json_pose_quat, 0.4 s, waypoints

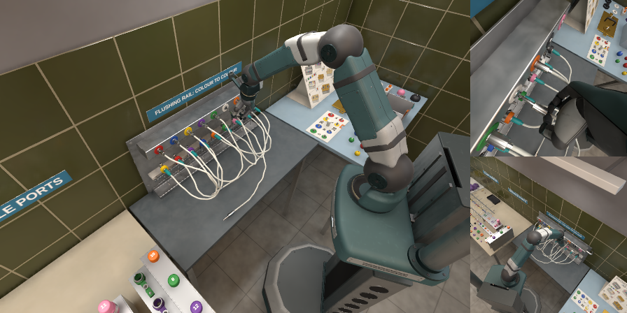R 565 -292 261, 49 39 -78, -44 -66 -61, 0, tips 18 38 105, 19 53 107, 7 45 63. Base. Camera 335 516 983, 18 -63 -75, -96 -28 1
{"arm": {"position": [0.565, -0.292, 0.261], "rotation": [0.281, -0.892, 0.305, -0.178], "gripper": 0.000, "thumb": [0.018, 0.038, 0.105], "index": [0.019, 0.053, 0.107], "middle": [0.007, 0.045, 0.063]}, "base": [0.000, 0.000, 0.000]}

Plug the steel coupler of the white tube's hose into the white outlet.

{"arm": {"position": [0.572, -0.295, 0.261], "rotation": [0.281, -0.892, 0.307, -0.177], "thumb": [0.021, 0.062, 0.087], "index": [0.024, 0.030, 0.089]}}
